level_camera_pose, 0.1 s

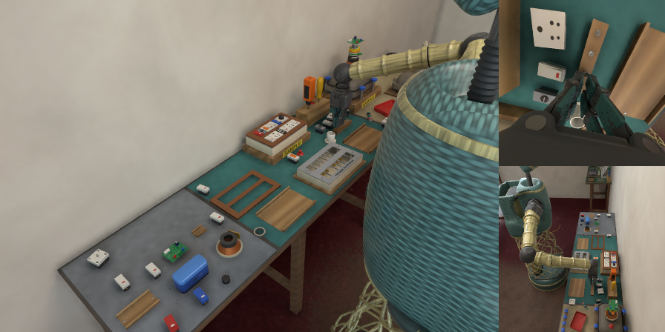R 356 875 1448, 0 100 0, 73 0 -68, 8. Camera 933, -3 61 79, 100 6 0
R589719612500600500573500432008

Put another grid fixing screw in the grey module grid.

R588708609500600500573500432000
